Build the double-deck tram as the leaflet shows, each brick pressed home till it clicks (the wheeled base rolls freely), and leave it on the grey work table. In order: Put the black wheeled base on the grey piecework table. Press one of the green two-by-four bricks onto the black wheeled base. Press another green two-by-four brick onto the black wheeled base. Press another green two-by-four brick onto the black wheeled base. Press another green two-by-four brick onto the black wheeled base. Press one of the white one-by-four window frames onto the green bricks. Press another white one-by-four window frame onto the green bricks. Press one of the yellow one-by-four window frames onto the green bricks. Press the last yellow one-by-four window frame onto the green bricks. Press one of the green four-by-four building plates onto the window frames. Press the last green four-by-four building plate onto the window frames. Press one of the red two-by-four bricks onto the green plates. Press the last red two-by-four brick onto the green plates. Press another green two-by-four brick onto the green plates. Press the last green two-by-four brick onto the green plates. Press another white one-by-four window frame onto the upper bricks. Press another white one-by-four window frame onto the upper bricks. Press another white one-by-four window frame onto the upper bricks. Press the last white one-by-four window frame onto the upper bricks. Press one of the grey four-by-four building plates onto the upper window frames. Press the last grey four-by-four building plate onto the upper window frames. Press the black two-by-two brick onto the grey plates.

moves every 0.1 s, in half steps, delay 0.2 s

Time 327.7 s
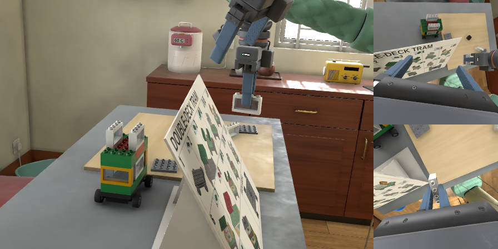C518 R536564490500600500536500593015e549500616 L522530438468587538554484583110e641528358

R380492498500492500500
R380496482500492503500
R386498463500492503500
R395498439500490503500
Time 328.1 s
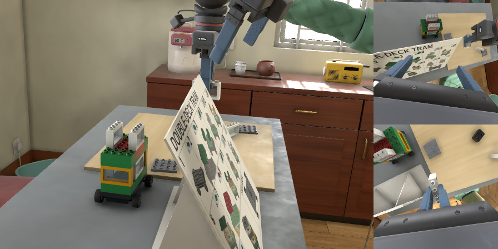C518 R512559492501600500530500595015e548502614 L522530438468587538554484583110e642528358

R407500421500490503500
R418500407499492504500
R428504399499492502500
R440512399499494502500
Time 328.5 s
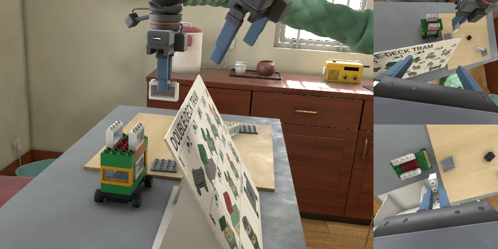C518 R489559482501600501524499597015e547506595 L522530438468587538554484583110e642528358

R454524411499494504500
R466542428499496504500
R477554450
R487556471499498502500
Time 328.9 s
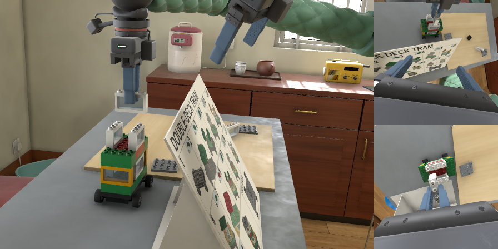C518 R475562462501600500519499598015e550512565 L522530438468587538554484583110e642528358

R496548486
R501534498
R504526501
R503510503
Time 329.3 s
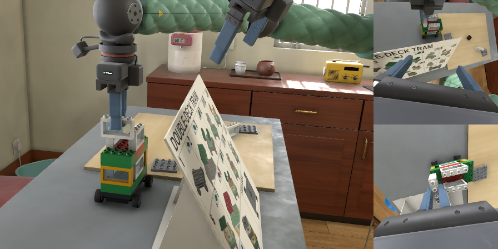C518 R471573454500600500517500598015e553520553 L522530438468587538554484583110e641528358

R504502501
hold
hold
hold
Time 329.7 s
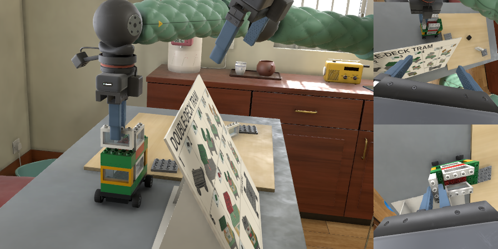C518 R471577453500600500517500598015e553522552 L522530438468587538554484583110e642528358

hold
hold
R503504505
R503510505
R503510505
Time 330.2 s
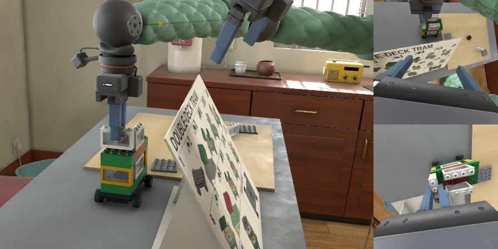C518 R471577453500600500517500598015e553522552 L522530438468587538554484583110e641528358

R503506503
R503502503
R505504504
R503510505
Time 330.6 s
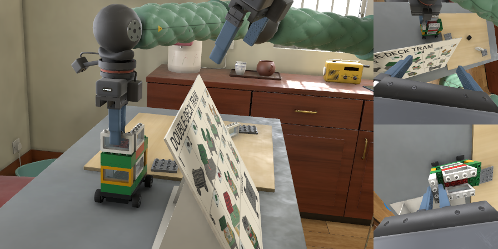C518 R471579453500600500517500598015e553523553 L522530438468587538554484583110e641528358

R505516504
R503516503
hold
R503504503
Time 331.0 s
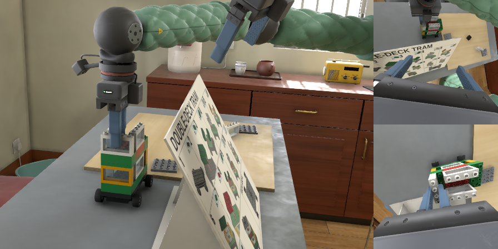C518 R471580454500600500517500598015e552524553 L522530438468587538554484583110e641528358

R503498503
R505496504
hold
hold
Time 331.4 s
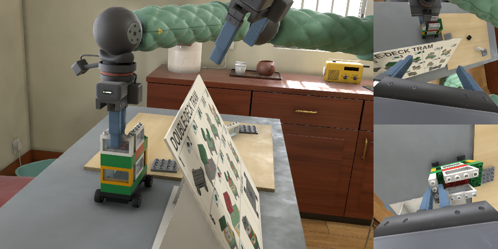C518 R471580453500600500517500598015e553524552 L522530438468587538554484583110e641528358

hold
R505496504500500500511
R503496503
hold
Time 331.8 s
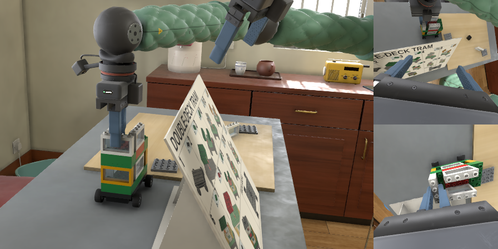C518 R471580454500600500517500598015e552523553 L522530438468587538554484583110e641528358

hold
hold
hold
R503472505500502500504
R507444511500500500500
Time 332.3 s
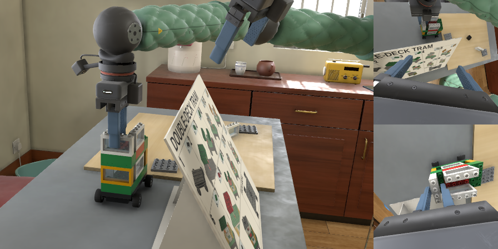C518 R471580453500600500517500598026e553523553 L522530438468587538554484583110e641528358

R514422530500496500500
R524422556500490500500e490462546
R535454586500482500500e479462594
R543490608500474500500e474480623
